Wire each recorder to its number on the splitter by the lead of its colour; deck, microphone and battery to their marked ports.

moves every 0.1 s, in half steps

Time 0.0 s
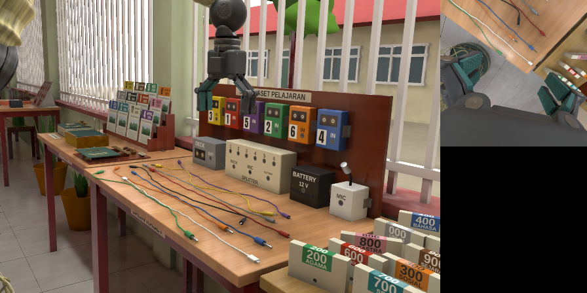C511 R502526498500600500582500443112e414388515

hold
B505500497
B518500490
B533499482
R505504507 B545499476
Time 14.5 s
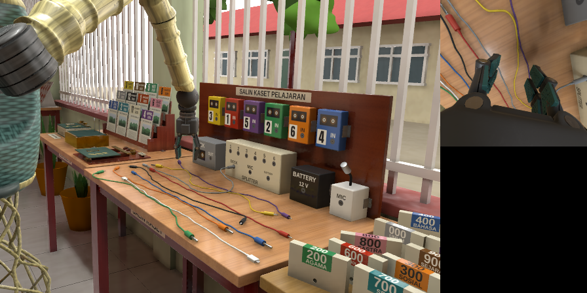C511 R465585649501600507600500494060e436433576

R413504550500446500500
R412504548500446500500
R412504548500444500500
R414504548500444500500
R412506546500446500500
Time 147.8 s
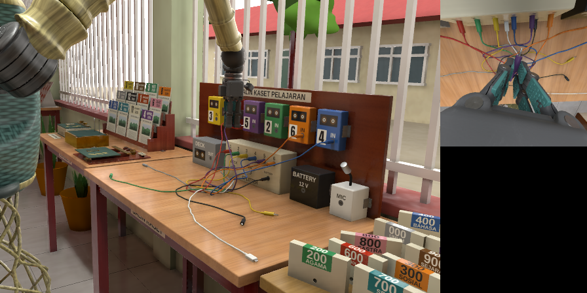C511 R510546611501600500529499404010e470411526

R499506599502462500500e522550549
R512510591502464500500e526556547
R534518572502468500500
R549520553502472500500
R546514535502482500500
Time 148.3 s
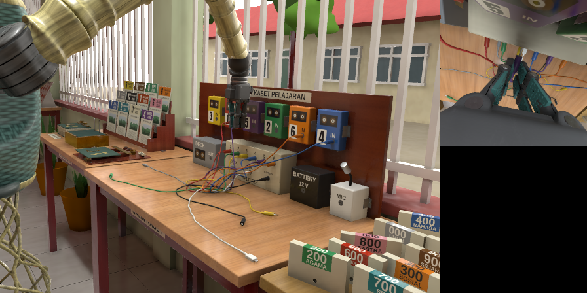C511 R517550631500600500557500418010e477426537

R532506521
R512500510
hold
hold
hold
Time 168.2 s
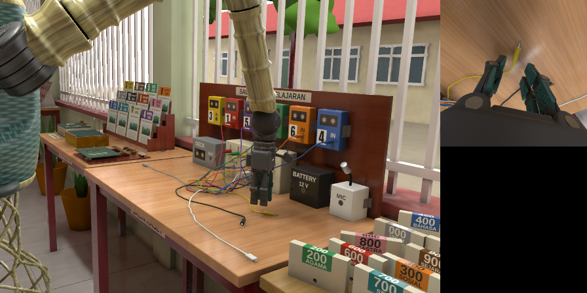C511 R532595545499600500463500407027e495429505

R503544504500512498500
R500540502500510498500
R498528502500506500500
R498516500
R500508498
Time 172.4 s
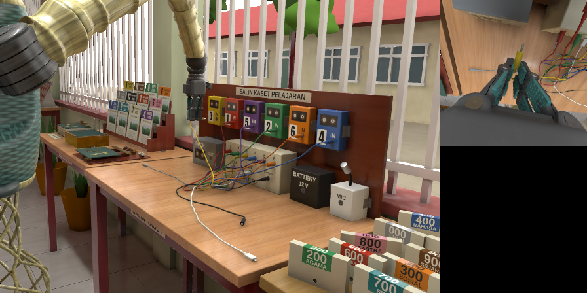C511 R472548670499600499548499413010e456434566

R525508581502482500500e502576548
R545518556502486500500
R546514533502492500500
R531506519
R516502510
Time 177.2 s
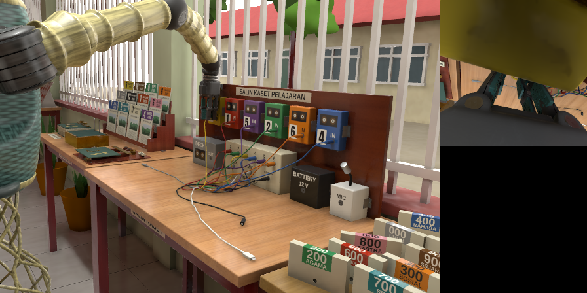C511 R486549688498600499559501419025e457457578

R463462473500482500500
R443462462500468500500
R425478463500458498500
R412502469500452500500
R406526480500450500500e493476491
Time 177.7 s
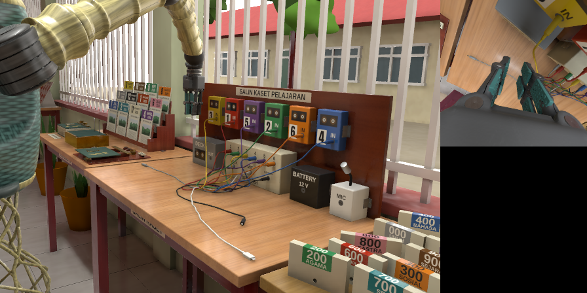C511 R468544680499600499583500444025e455441571

R409544490500450500500e493498505
R410556496500450500500e490512514
R413562502500450500535
R422568504500450500500
R428574507502450502500
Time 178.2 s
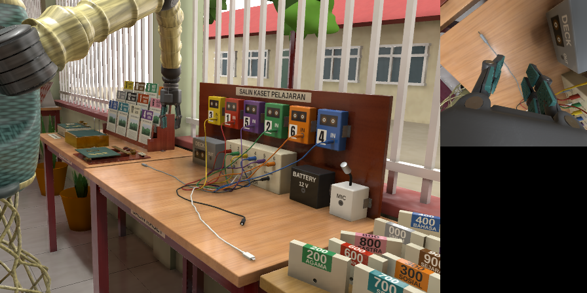C511 R445561680500600499599499489058e452444575

R437584510502450502500
R441586513502450500500
R441588513500450500500e493566533
R443584511500452500500
R447576508502456502500
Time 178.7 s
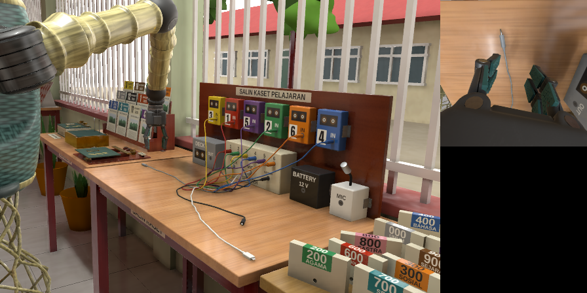C511 R429584683500600499594500535060e449460584

R450562506502462502500
R464540502502474500500
R478522499502486500500
R489508498
hold
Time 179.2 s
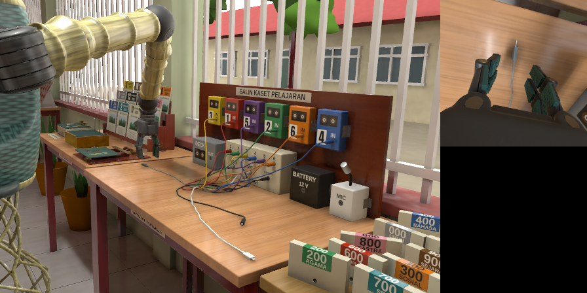C511 R422593683500600500586500551060e446466587

R500498500500500500500
hold
R500500500500498500463
R500504500500496500500
R500510500500494500500
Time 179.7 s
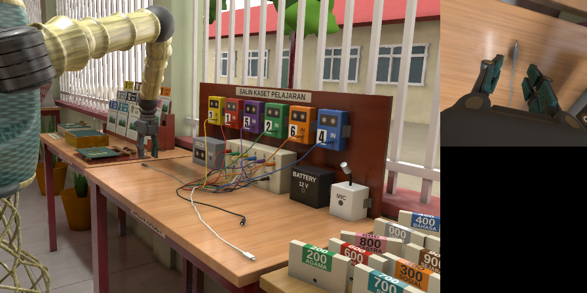C511 R422593683500600500585500553037e446467587

R500518500500486500500
R500526500500480500500
R500534500500480500500
R498536500502484500500
R498532500502490500500
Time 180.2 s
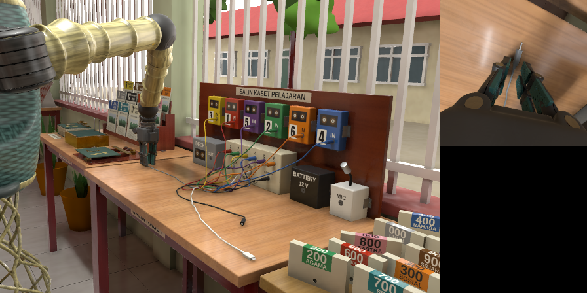C511 R422601683500600500576500565023e447473589

R500520500500494500500e504518501
R500512500e504516501
R500508500e502508500
Re500502500
hold
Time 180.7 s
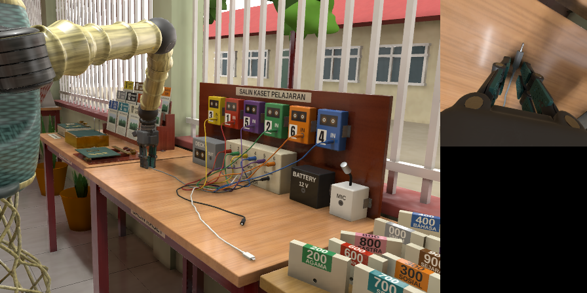C511 R422604683500600500575500566023e447476589

R500502500500500500476
hold
hold
hold
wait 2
R500488500500502500500
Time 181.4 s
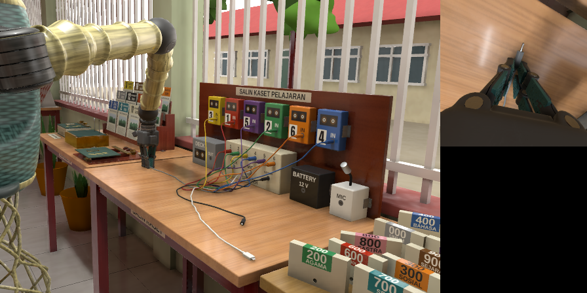C511 R422604683500600500575500566010e447476589

R502472498500504500500
R509444494500518500500
R514424488500532500500
R516410471500544500500e513416468
R513410451498550500500e514404457
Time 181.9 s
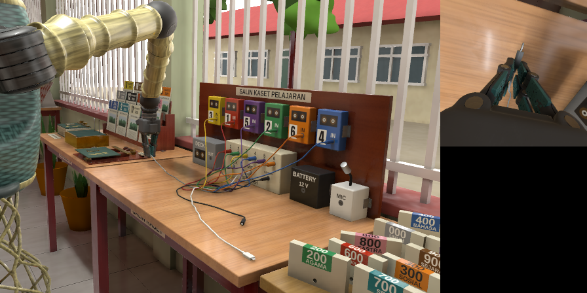C511 R424588680500600501588499548010e449461584

R513414441498550502500
R515420439498550502500
R524440444498552500500
R535464454498554500500
R550494468498554500500
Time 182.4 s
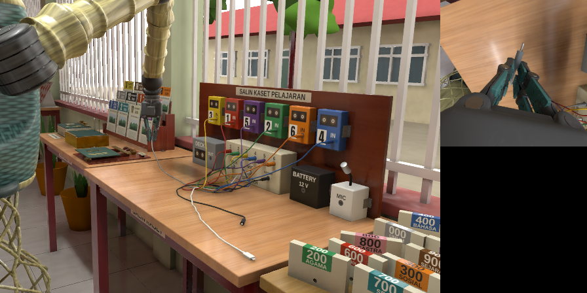C511 R430570665500600501600500502010e449438573

R564516480498554500500e511496490
R574538492498552500500e518518499
R583552499500552500500e518532509
R585562503500550498500e516542514
R584564507500550498500
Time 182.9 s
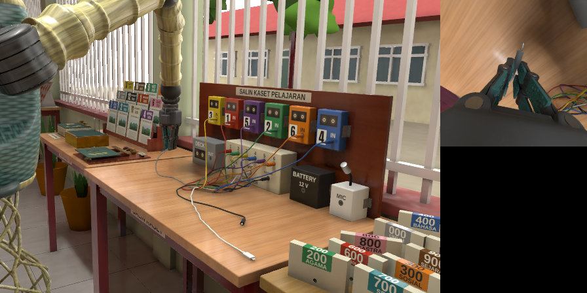C511 R450581663500600500589500454010e454443573

R587562515502552498500
R589552522502550498500
R578536530502544498500
R566518536502536498500
R548506533500522500500
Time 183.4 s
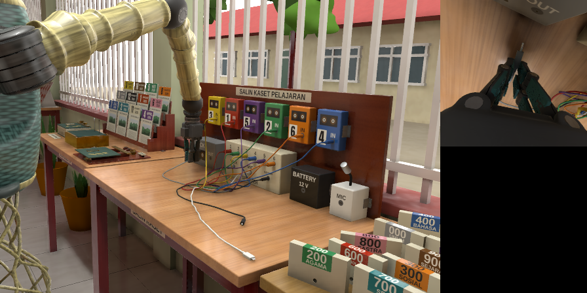C511 R472593670501600501561500421010e457458578

R530502522500508500500
R514500510
R505498503502500498500
hold
hold
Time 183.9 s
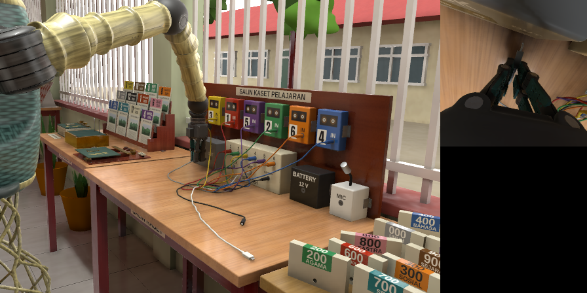C511 R476593673501600501558500419010e457461579

hold
R500500502
R506498509
R510500515
R512500514
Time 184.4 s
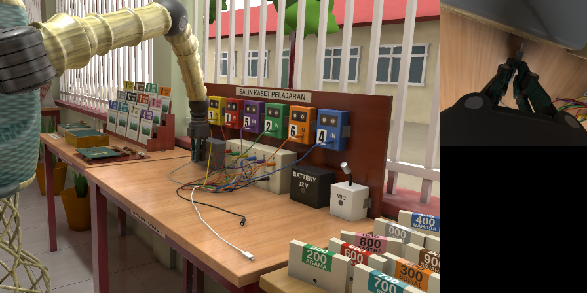C511 R477593674501600501558500419010e457463580

R512500510
R511500508
R511500508
R514500510
R516500512
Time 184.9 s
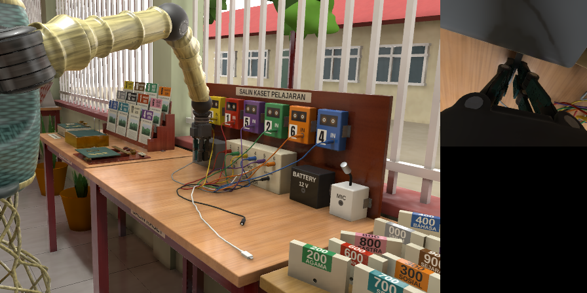C511 R480593677501600501558500418010e458466581

R518500511
R520500513
R523500515
R518500511502500498500
R506500501
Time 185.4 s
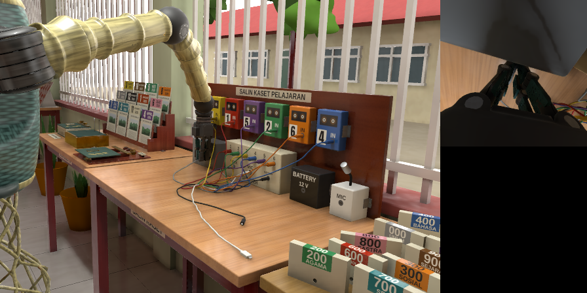C511 R482593678500600499558499418010e458469581

R497498494502500498500
R495498495
hold
hold
R498498498500500500500
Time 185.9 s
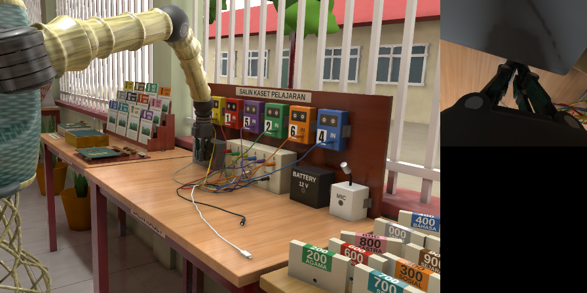C511 R482593678501600501558500419010e458467581

hold
hold
hold
R500498500
hold
hold
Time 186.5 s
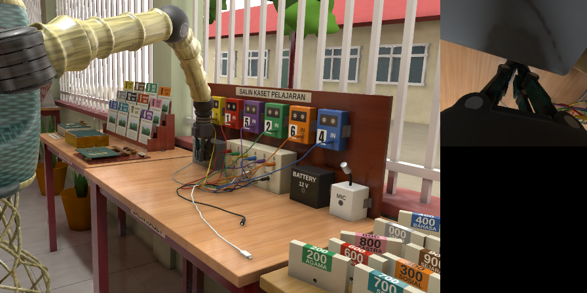C511 R482593678501600500558500419010e458467581

hold
R498498500500500500515
hold
hold
hold
R500500498
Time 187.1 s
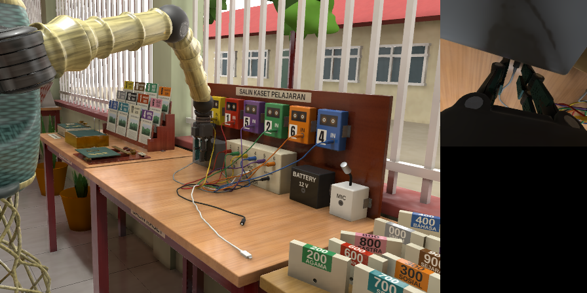C511 R481592678501600501558500419025e458467581

R491494491
R479484483500502500500
R461468470500506500500
R447454458500512500500
R454454436500518498500
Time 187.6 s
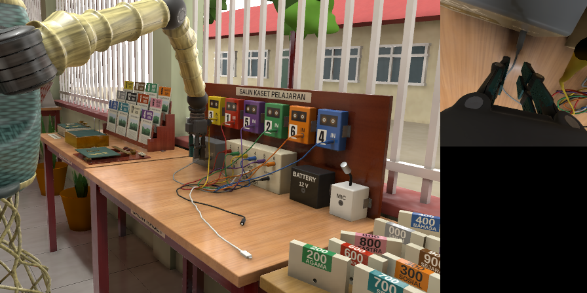C511 R474587671501600501554500416025e455455578

R472462411500522498500
R492472396500524500500e498414452
R507480390498524500500e506426448
R515486388498522500500
R515488388498522500500
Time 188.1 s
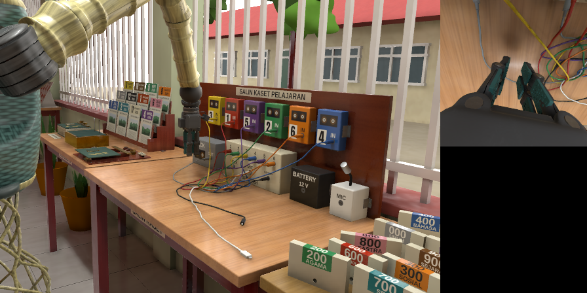C511 R472580645503600501535500406025e453432566

R517490388498524500500
R519492390500524498500
R521496387500524498500
R523496389498522498535
R523498391498522500500e512466458
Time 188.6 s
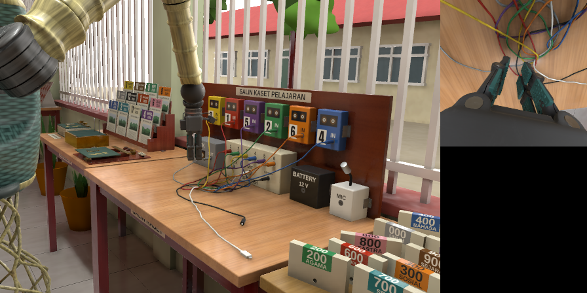C511 R477578614504600501514501401027e452418555

R525502391498522500500e514470457
R525504391498522498500e510474462
R525502391498524498500
R526504393498524498500
R528506392498522498500
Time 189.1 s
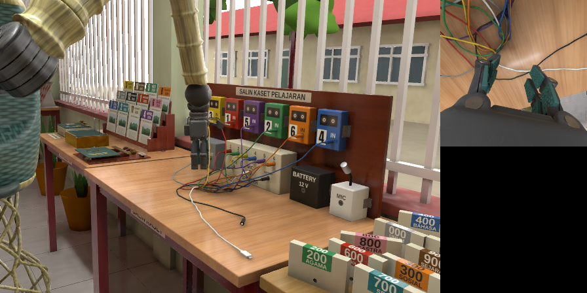C511 R484579585505600500492500400060e456411544

R528506392498522498500
R528506392500522498500
R528506394500522498500
R528508392498522498500
R530510392498522498500
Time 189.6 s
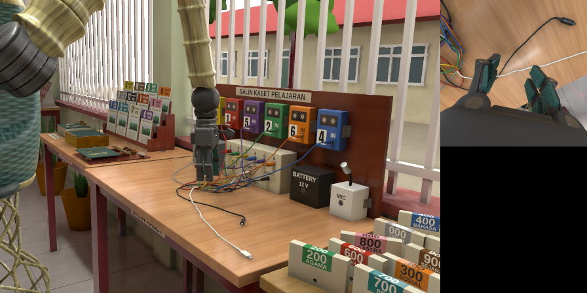C511 R492581555506600499472501404060e462408533

R530510392498522498500
R530508394498522498500
R530508394498522498500
R530508394498522498500
R530508392498524498500
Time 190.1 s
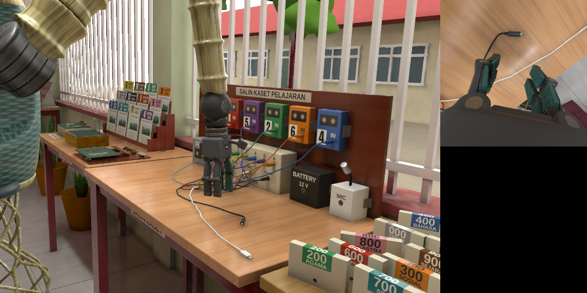C511 R501583526507600497452500412060e472409519

R530510392498524498500
R530510392498522498500
R528510396497522496500
R530512394497522496500
R527518401498522498500
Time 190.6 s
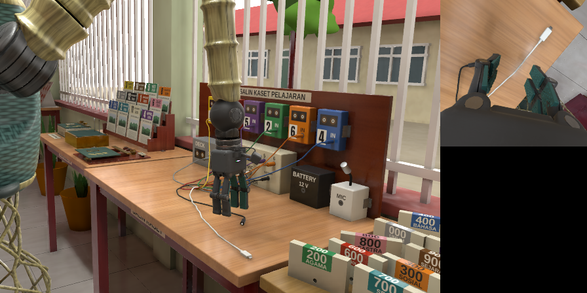C511 R509586496507600495435501424060e481411501

R522524411498520498500
R516524435498516498500
R508518460498510498500
R501510482
R499502496
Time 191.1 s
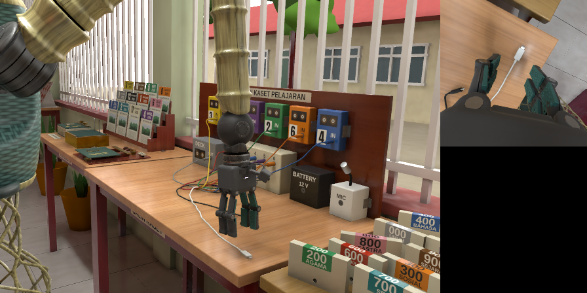C511 R513592481507599493426501433060e488416491

R500498502498500500500
R500498502
R500500500500500500467
R498502500500502500500
R498506500500506500500
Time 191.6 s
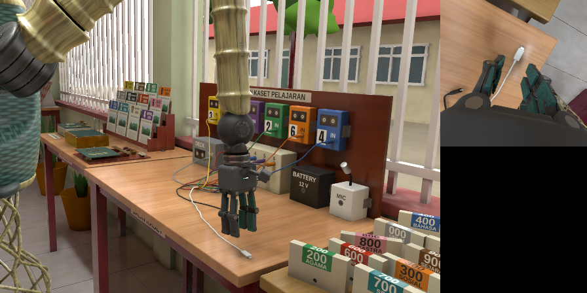C511 R513592481507599492425500433032e488416492

R500514502500512500500
R500524502500518500500
R498532502500522500500
R498536502500522500500
R498532500500514500500
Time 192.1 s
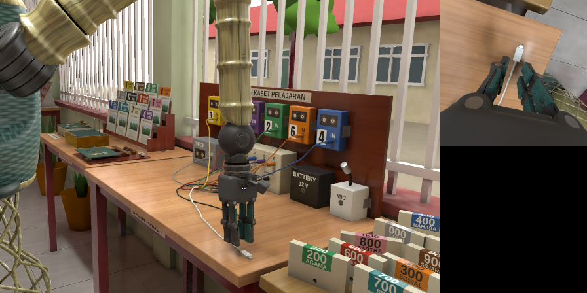C511 R513599481505599491415500447027e493423495

R500524500500506500500
R500514500500502500500
R498508500
R498504500
hold
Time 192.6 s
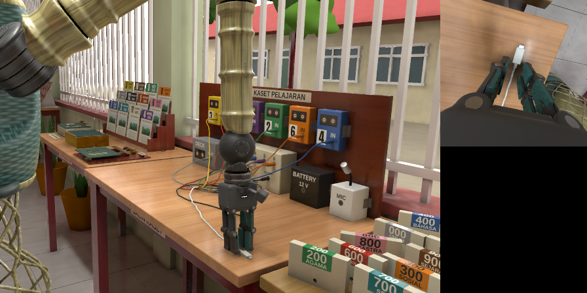C511 R513603481505599491414500449027e495427496

hold
R498502500500500500473
hold
hold
hold
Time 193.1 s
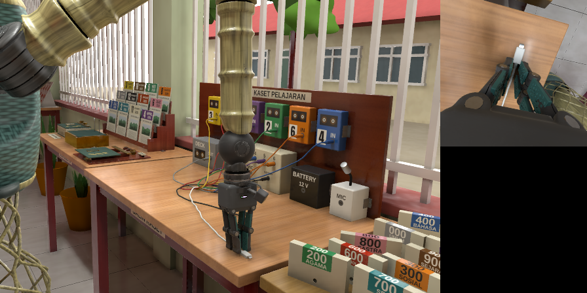C511 R513603481505599491414500449014e495427496

hold
hold
R500490502
R502476502500496500500
R507454507500482500500
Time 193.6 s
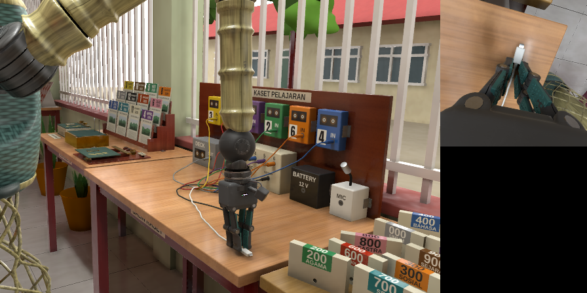C511 R513602481505599491414500449014e494425495

R516438514500466500500
R533446527500456500500
R549466539500452500500e484478490
R565486551498450498500e499498492
R572498556500450498500e510512488
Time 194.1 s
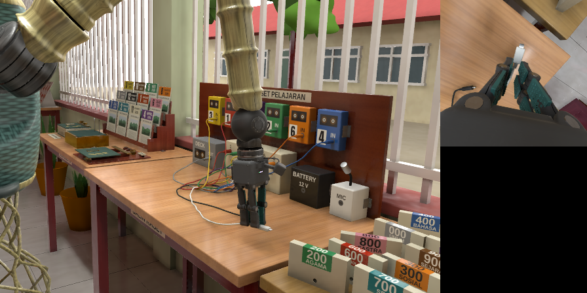C511 R521590488508599493437500422014e488416492

R574500557500448498500e518518483
R572500558502448498500e522522474
R572502558502450498500
R572502558502450500500
R572502558502448500500
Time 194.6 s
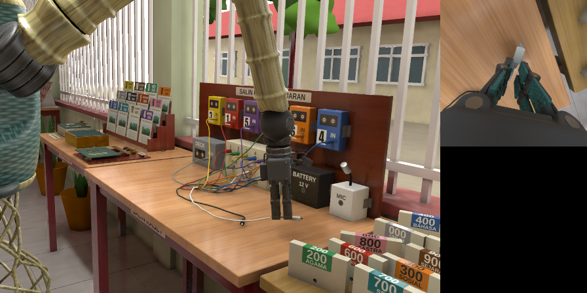C511 R543590505511599498486499401014e494423485

R572500558502448498500
R572500558502450498500
R572502558502450498500
R574504557502450498500e535562452
R573504555502450498500e535566454
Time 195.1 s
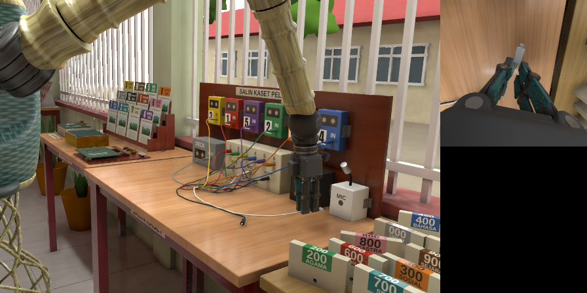C511 R564591521511599504534500406014e503437473

R564506547502456498500
R555506542502466498500
R539504530502480498500
R523500521502490498500
R510498511
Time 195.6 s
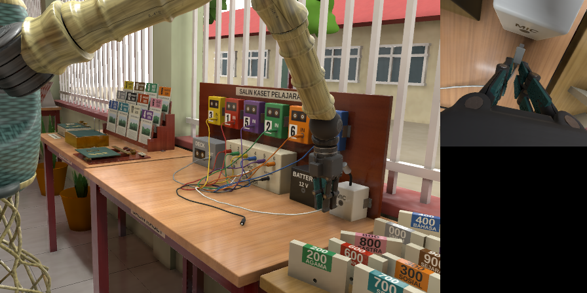C511 R577593530510599507558500418014e510449469

hold
R498498500
hold
hold
R505498507
R512498514
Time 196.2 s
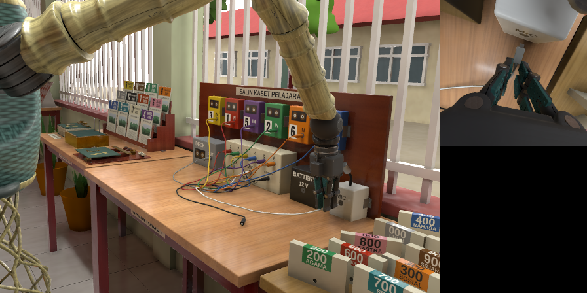C511 R578592531510599507558500419014e510450470

R512498514
R510498511
R509496509502500498500
R511494508503500495500
R514494510
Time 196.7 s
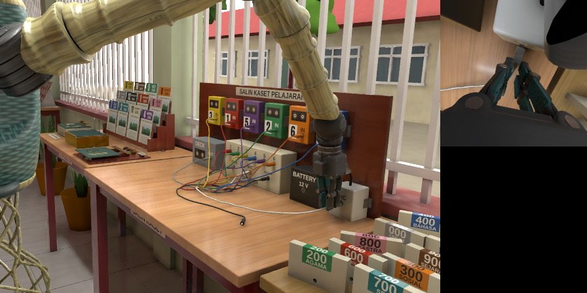C511 R581593534510599507558500419014e511452472

R516496512505500493500
R518498513
R514498512501500496500
R505496505500500500500
R496498499500500500500
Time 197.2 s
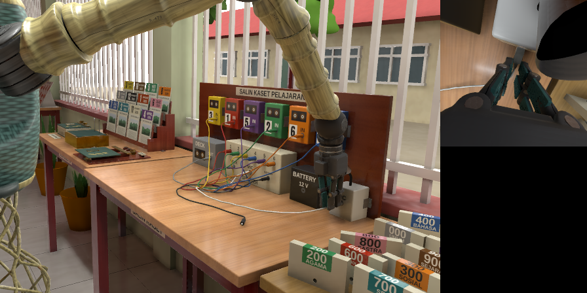C511 R581592534510599507558500419014e511452472

R493498497500500500500
hold
hold
R496496501500500500500
hold
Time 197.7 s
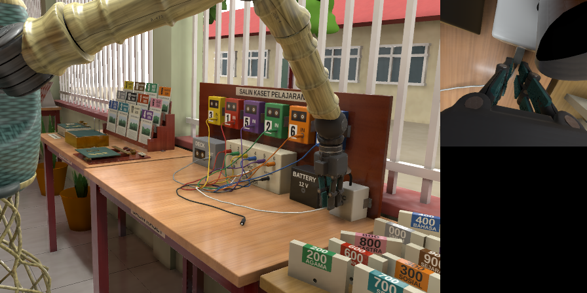C511 R581592534510599507558500418014e511452472

hold
hold
R498498500500500500515
hold
hold
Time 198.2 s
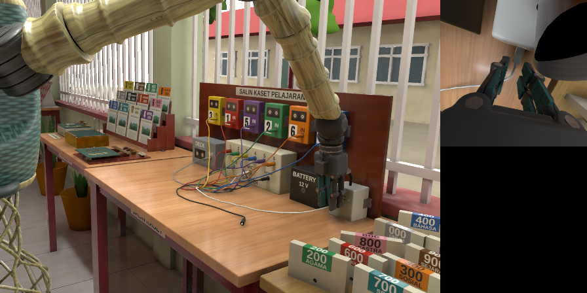C511 R581592534510599507558500418027e511452472

R498498500
R498498498
R489492494
R478486487500502500500
R468476479498516500500
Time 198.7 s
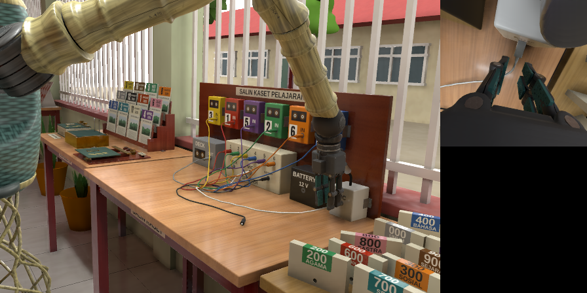C511 R578590532510599507556501417029e510449471

R461468474498532502500
R458464476498544502500
R456468477498550502500
R455474483499552504500e469444535
R449478486499554504500e470450539
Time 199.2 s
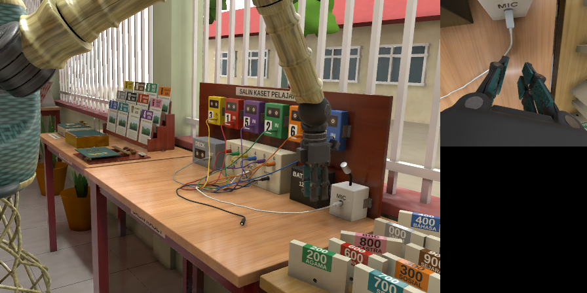C511 R567583526510599502515501401029e502434476

R446482492499554504500e469452545
R445484497499554504500e470456551
R445486501499552504500e470460551
R443488501499552504500e467464550
R443492501499554504500e469468549
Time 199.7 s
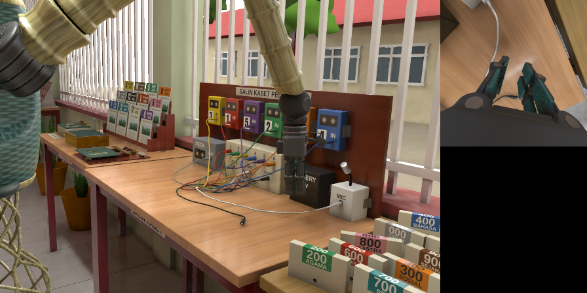C511 R552579525507600498465500406029e493422490

R444494503501554504531e471472547
R444498507501552504500e473478547
R446504506500552502500e475484546
R447510512500554502500e479490548
R450516514503554504500e485496547
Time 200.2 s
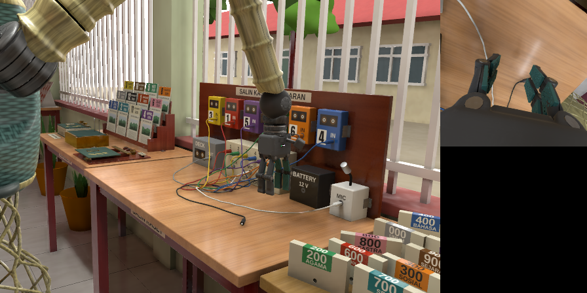C511 R537580527504600497424500435060e486416503

R452522514503554504500e489504546
R454526513502554502500
R452530514502552502500
R454530513502552502500
R457530509502550502500
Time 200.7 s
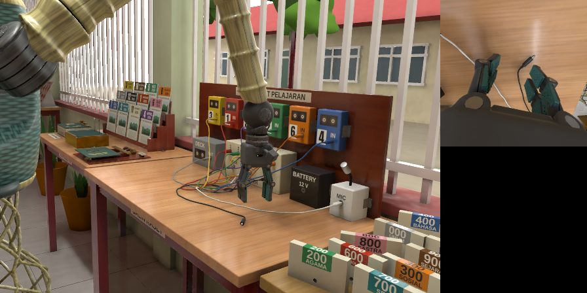C511 R525588530501600498402500480060e483419516

R462526506502544500500
R470522501502532500500
R480512501502520500500
R490504502502510502500
hold
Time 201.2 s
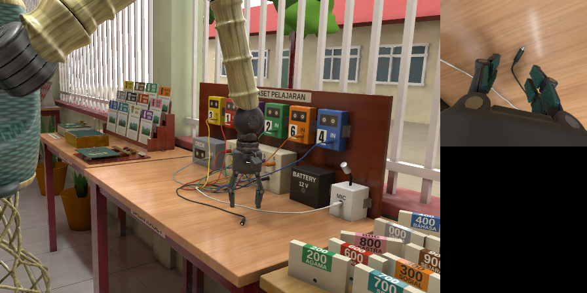C511 R519592531500600500400500502060e483421519

R500500500500500500500
hold
R498500500500500500466
R498506500500504500500
R498514498500508500500
